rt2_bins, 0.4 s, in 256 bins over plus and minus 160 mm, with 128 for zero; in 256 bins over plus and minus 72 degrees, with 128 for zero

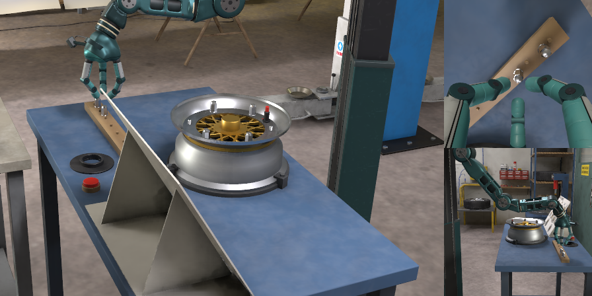R 592 208 86, 1 1 -100, -76 -65 -1, 24, tips 0 -20 152, 17 10 152, -18 10 153. Base. Camera 264 2001 813, 1 -90 -44, -100 -3 4

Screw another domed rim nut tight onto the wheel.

0 128 127 121 128 128 128 215 128 128 128 128 128 128 128 128 128 128 128 128
